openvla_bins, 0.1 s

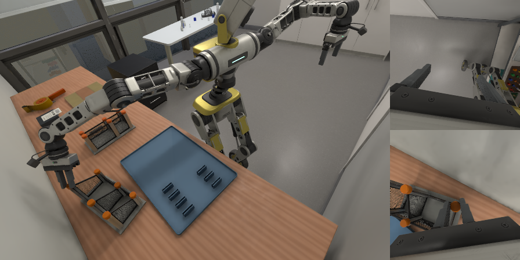R -496 214 725, 10 96 25, -99 7 12, 24. L 659 -356 917, 13 70 70, -80 49 -34, 110. Base. Camera 1551, -13 -70 -70

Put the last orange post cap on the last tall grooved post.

128 127 127 128 128 128 0 128 128 128 128 128 128 255 128 128 128
